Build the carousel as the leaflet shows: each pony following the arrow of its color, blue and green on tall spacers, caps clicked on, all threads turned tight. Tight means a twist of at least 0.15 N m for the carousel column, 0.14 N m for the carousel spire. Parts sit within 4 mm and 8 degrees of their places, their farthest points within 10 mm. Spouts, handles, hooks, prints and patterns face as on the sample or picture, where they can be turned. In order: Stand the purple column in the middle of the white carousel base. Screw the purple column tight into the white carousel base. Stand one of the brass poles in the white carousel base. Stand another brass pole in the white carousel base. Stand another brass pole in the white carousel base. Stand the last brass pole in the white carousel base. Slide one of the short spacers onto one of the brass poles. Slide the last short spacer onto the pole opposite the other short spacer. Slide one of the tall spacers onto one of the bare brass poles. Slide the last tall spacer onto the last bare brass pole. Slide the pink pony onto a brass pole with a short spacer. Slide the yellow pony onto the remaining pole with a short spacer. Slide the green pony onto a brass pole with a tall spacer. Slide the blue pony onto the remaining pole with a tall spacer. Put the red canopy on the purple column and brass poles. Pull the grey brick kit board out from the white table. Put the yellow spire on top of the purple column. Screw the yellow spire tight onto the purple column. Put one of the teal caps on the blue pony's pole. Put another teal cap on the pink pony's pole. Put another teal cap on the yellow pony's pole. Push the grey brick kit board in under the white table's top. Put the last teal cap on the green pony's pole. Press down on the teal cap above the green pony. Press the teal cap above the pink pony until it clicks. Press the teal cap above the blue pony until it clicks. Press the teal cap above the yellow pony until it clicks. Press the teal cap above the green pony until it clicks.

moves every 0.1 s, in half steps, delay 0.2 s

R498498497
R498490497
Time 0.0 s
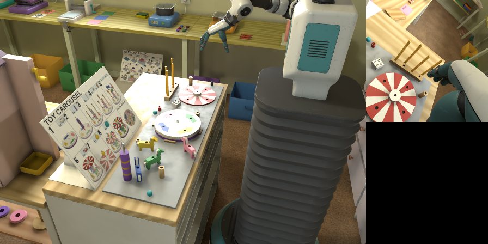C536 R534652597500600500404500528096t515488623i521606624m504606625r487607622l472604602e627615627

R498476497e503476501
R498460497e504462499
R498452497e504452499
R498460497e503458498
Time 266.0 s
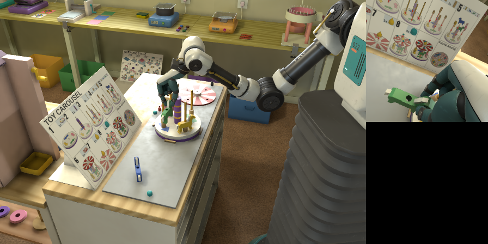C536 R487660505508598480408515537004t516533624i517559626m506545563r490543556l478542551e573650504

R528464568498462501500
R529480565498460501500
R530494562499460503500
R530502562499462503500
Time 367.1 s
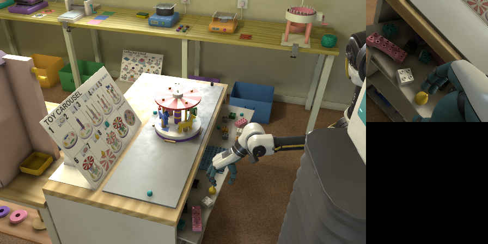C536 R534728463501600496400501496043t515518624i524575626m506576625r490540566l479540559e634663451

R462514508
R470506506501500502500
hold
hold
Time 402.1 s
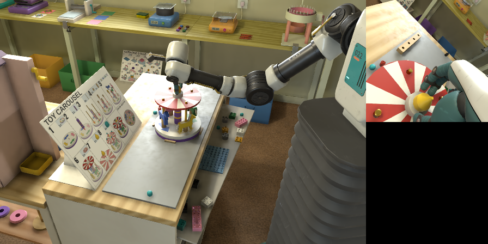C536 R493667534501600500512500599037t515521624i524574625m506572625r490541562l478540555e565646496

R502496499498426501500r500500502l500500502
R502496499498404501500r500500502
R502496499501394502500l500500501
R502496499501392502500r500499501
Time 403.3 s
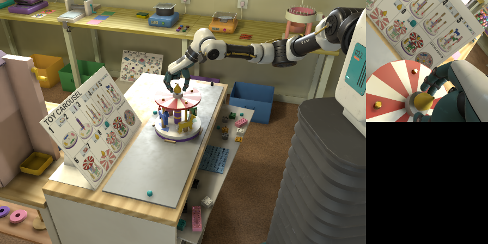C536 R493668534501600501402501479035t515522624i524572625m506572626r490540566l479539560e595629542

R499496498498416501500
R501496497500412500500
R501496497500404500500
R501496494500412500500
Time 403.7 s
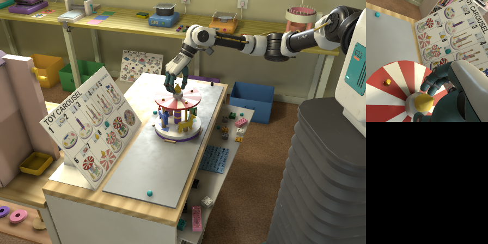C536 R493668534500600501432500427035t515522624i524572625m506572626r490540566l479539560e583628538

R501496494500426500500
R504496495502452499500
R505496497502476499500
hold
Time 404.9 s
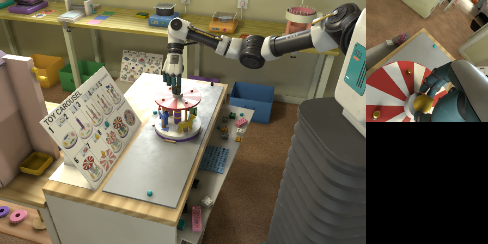C536 R493667534500600500488500401027t515525624i524568625m506566625r490540566l479539560e564625526

Ri500496500m500496500
Ri500496500m500501500
Ri500496500
hold
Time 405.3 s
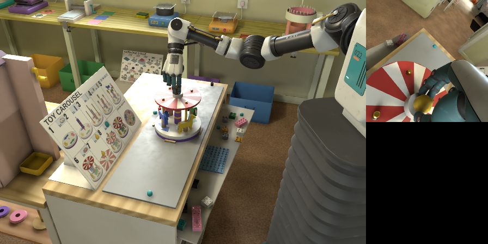C536 R493667533500600500488500401024t515523624i524563625m506563625r490540566l479539560e564625526

Rt500505499i500499499m500497499l500500499
Rt501508499i499498499m500495499r500500497l500500497
R503496501500512500500t500506499m500496499
R503496501500534500500t500506499i499497499r500500497
R503496501501558502500t500506499i499496499m500496499r500500497l501501498
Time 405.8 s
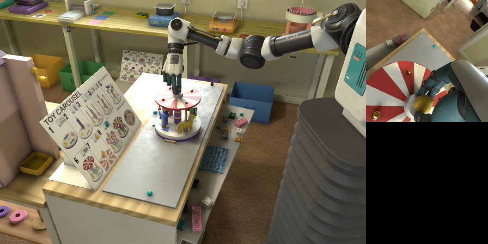C536 R493667534500600500488500401022t515525624i524562625m506563625r490540564l478539558e565625526

R504496502501580502500t500507499i499495499r500500497l501501498
R503496501500592500500t500509498i499494498m499494498r500500497l501501498
R503496501498592501500t500509498i499493498m499493497r500500497l500500498
R503496501498588501500l500500498
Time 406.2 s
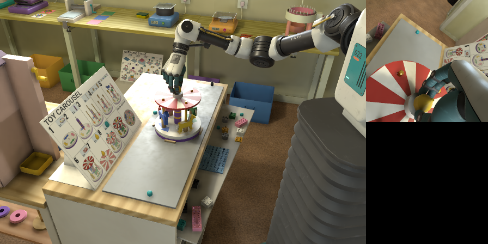C536 R493667534500600501445501417022t515526624i524563626m507564626r490540561l479540555e582628537

R502496499499584503500r500501498l500500498
R502496499501584502500r500501498l500501498
R504496499500586500500
R503496501500592500500
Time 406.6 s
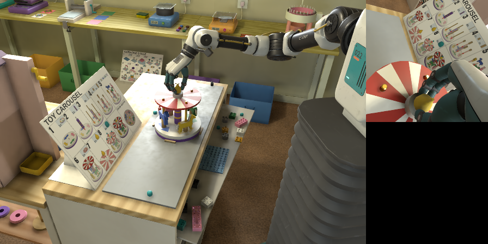C536 R492668534500600500407500464021t515527624i524562625m506563625r490540558l479540553e595628543

R503496501500602500500r499501499l500501499
R503496501502608499500
R503496501502608499500
R504496499502608499500r500502499
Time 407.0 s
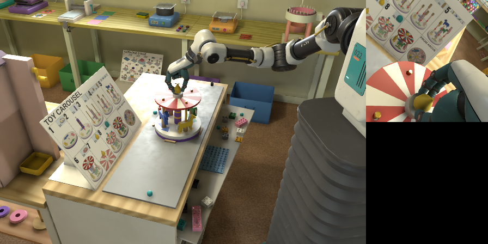C536 R492668534500600499405500532021t515527624i524562625m506563625r490541557l478542551e592643529

R504496499502608499500
R504496499502608499500
R506494498503606498500
R506494498503586498500
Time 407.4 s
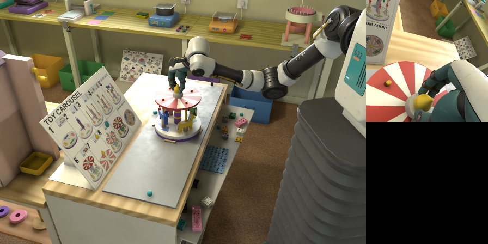C536 R493668534500600499455501589021t515526624i524562625m506563625r490543556l478542551e576650505

R503494498502562499500
R504494499500534500500
hold
hold
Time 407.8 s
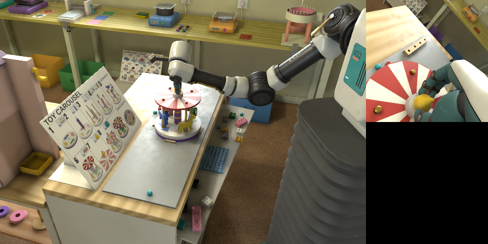C536 R493668534500600500510500599021t515526624i524562625m506563625r490543556l478542551e565646497

Rt499507498i499495498m500495498
Rt500502500i500498500m500498500
Rt500499500i500501500m500501500
Rt500497500i500503500m500503500
Rt500495500i500505500m500505500
Rt500494500i499509500m500508500r500498504l501498502
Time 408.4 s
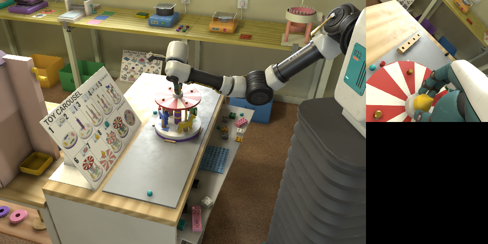C536 R493667534500600500512500599024t516525624i524564626m506564626r490543556l478542551e565646496

Rt500498500m500506500r500499504l500499503
R502498499i500504500r500498507l501498506
R502496499500496500500l500500504
R502496499500478500500i500499500r500500504l500500502
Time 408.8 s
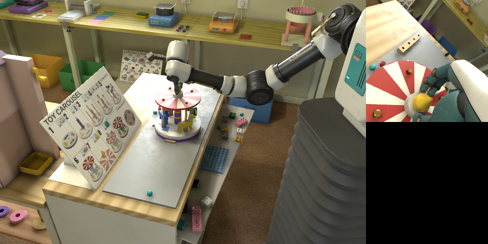C536 R493667534500600500512500599036t515521624i523572626m506572625r490542559l478540553e565646496

R502496499500456500500r500500502l500500502
R503498498500426500500r500500502
R503496501500404500500
R502496499501392502500r500500502l500500501
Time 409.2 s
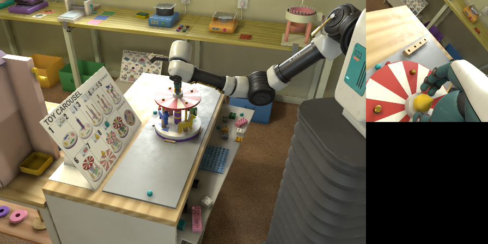C536 R493667534501600500490500600036t516521624i523572626m506572625r490541564l478540557e572649501

R502494499499390503500
R502496496498392501500
R501496494498392501500l501499501
R501496494498392501500
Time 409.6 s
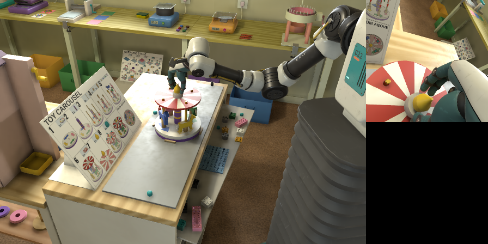C536 R493667535501600501424500565036t516521624i523572626m506572625r490541566l478540559e589647522

R499494496498396501500
R501494497498404501500
R499494498498412501500
R499496498498416501500
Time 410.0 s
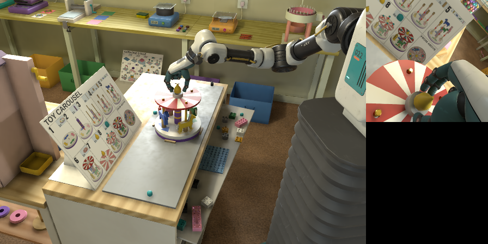C536 R493668534501600501400501495035t516521624i523572626m506572625r490541566l479539560e596631541

R499496498498418501500
R500496500500418500500
R502496499500412500500
R501498497500404500500
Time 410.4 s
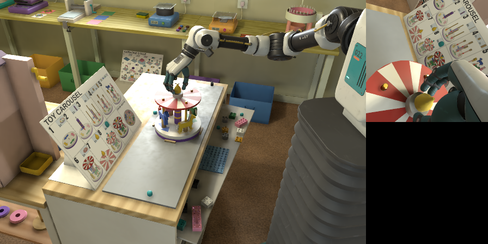C536 R493668534500600500421500439035t516521624i523572626m506572625r490541566l479539560e587627540

R501496494500410500500
R502496492500426500500
R504496495500452500500
R503496498500476500500
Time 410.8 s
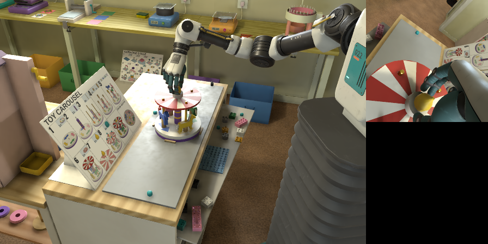C536 R493667534500600500472500404035t516521624i523572626m506572625r490541566l479539560e568626529

hold
R504496499
hold
Rt499505500i500494500m500495500
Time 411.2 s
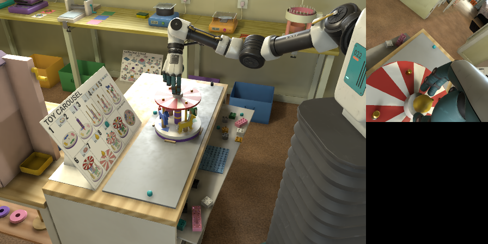C536 R493668534500600499488499401035t516521624i523572626m506572625r490541566l479539560e564625526

R504496495
Ri500493500m500495500
Rt500499500i500493500m500495500
Ri500494500m500495500
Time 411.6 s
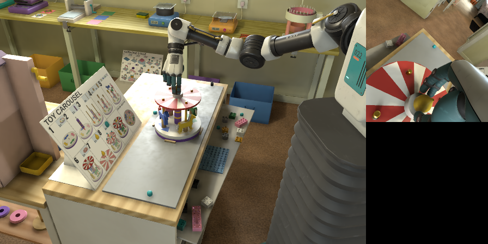C536 R493667533500600500488500401028t515524624i523567626m506568625r490541566l479539560e564625526

R503496498i500493500m500495500
Ri500498499m500495500
Rt500502500i500497499m500499500
Rt501507499i499496498m500498498r500500499l500500499
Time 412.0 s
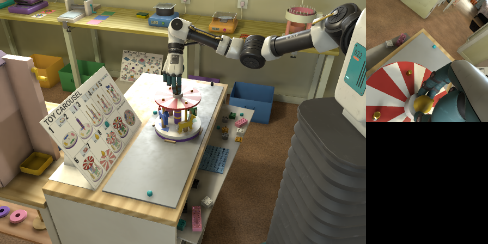C536 R493667533500600499488499401024t515523624i524561626m506563626r490541566l479539560e564625526

Rt501511498i499493498m500496498r500500497l500500498
R503496501503512501500t501509498i499494498m500496498l501500497
R503496501503534501500r500500497
R504496502500558500500i499493498r500500497l501501497
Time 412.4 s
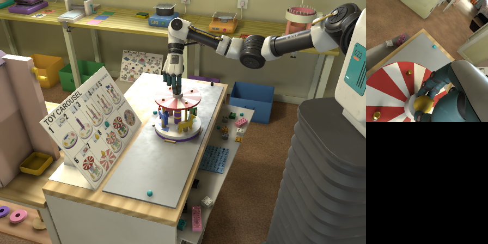C536 R493668533500600500485500401021t515525624i524560626m506562625r490541564l479539558e565625527

R504496502500582500500t500509498m500495498r500500497
R504496502500592500500t501510498i499492498m500494498r500500497l500500498
R504496502501592502500r500500497l500500498
R503496501501588502500i498491497m499493497l500500498
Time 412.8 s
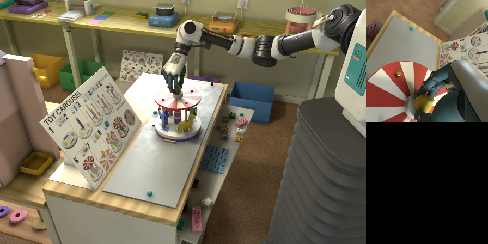C536 R493668534501600501438501422020t514526624i525561626m507563625r490540561l479540555e583628538

R503496501498584501500t501508498m499492497r500501497l500501498
R504496499498584501500
R504496499500586500500
R504496499502592499500r499501499l500501499
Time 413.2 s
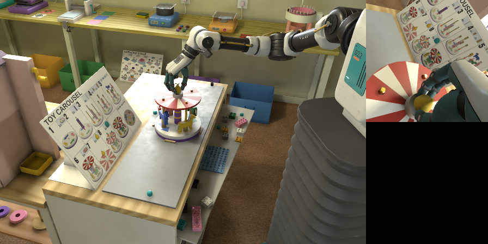C536 R492668534500600500404500472020t515527624i525561626m506563625r490541558l479540552e595628543

R504496499502602499500
R506496501503606501500
R506496501502610499500t501509498r500501499l500501499
R507496500502610499500
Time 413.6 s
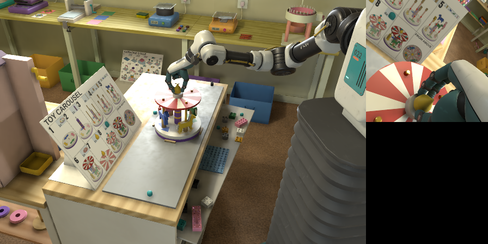C536 R492668534500600500408500540020t515526624i524561626m506563625r490542557l478541551e592643529

R506496498502612499500
R506496498502612499500
R508496497501606497500
R507496496501588497500
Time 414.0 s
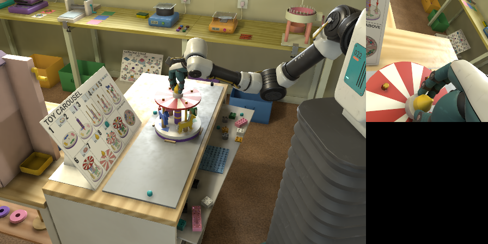C536 R492668534499600499464500593020t516526624i524560626m506562625r490543556l478542551e576651505

R507494496502564499500
R507494496502536499500
hold
Rm500495498
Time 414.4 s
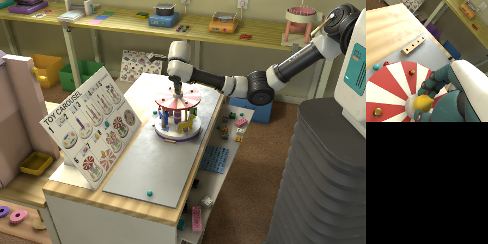C536 R493668535500600500511500599020t516526624i524560626m506562625r490543556l478542551e566646497

hold
Rt499508498i499494498m500496498
Rt500503499i499498499m500499499
Rt500499500i500501500m500501500
Rt500497500i500503500m500503500
Rt500495500i500504500m500504500
Rt499493500i500511499m500509500r500500503l500498504
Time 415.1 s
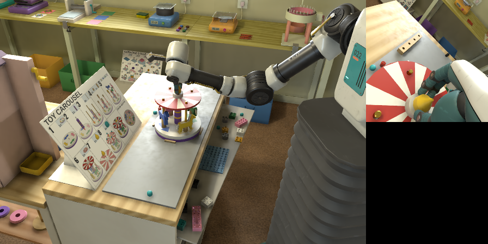C536 R493668534500600500512500599023t516525624i525562626m507564625r490543556l478542551e565646496

Rt499498500i499511499m500507500r500499504l500499503
Rt499501500i499506499m500504500r500498507l501498506
R502498499500498500500i499500500l500499503
R502496499500480500500r500501503l500500503
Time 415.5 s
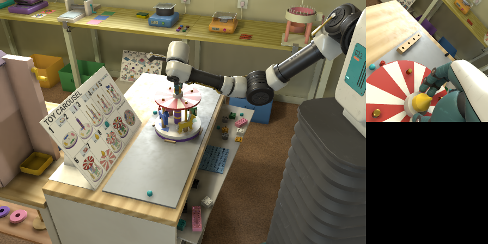C536 R493667534500600500512500599038t515520624i524573625m507572625r490542559l478541554e565646496

R502496499500454500500r500500502l500500502
R502496499500426500500r500500502
R504496499500404500500r500499502
R503496498499394503500l501500501
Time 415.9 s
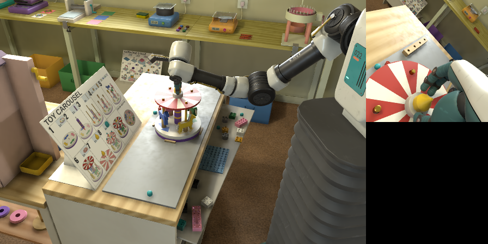C536 R493668534501600500490500599035t515522624i524572625m507572625r490541564l478540558e572649501

R502496499499392503500
R501496497500392500500r500500501
R499496496500390500500l500499501
R501496494498392501500
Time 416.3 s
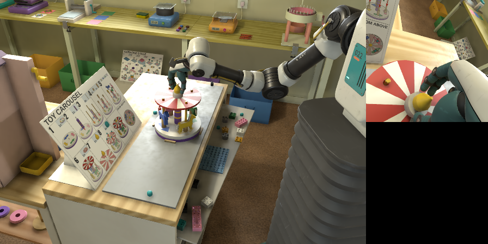C536 R493668534501600501424500565035t515522624i524572625m507572625r490541565l479540559e589647522

R501494494498398501500
R501494497498404501500
R499496498498412501500
R499496498497416499500
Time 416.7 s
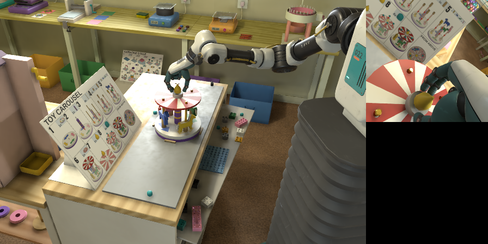C536 R493668534501600502400501495035t515522624i524572625m507572625r490541566l479539560e596631541

R499496498497418499500
R499496498498416501500
R502496499500412500500
R501496497500406500500
